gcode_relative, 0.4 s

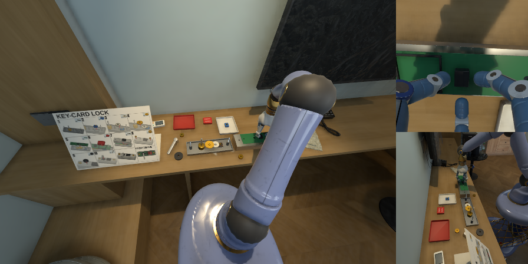R 453 -266 91, -6 -1 -100, 48 88 -4, 34, tips 0 -25 147, 22 13 147, -21 12 147. Camera 15 142 701, 62 -8 -78, -12 -99 0

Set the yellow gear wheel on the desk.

G91 G1 X0.0 Y0.0 Z0.0 A0.0 B0.0 C0.0 S142.1
M100 (thumb) 0.0 -50.6 -1.5
M100 (index) 45.6 26.1 -2.2
M100 (middle) -45.4 27.0 -1.5
